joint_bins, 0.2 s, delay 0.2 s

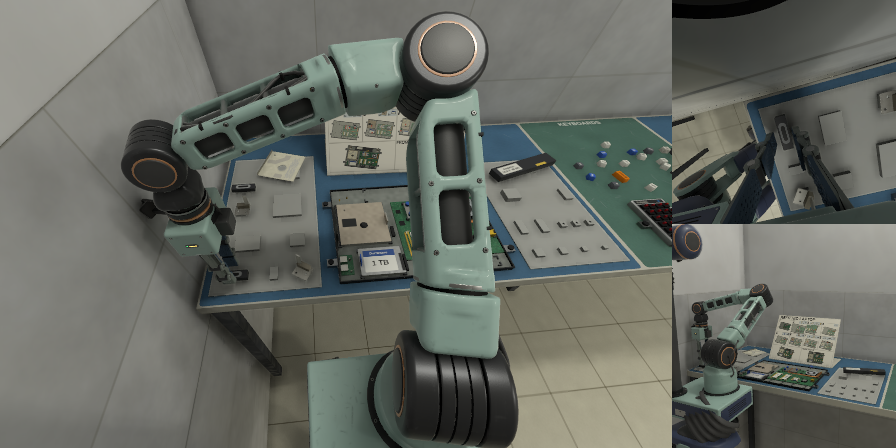R joints 12 55 91 116 -58 76 12, 290 317 903, 0 0 -100, 100 -1 0, 29. Torso joints 269. Base. Head -6 52. Camera -5 127 1398, 61 -6 -79, -10 -99 0

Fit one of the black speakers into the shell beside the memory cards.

126 129 124 129 125 125 129 53 128 128 128 128 128 128
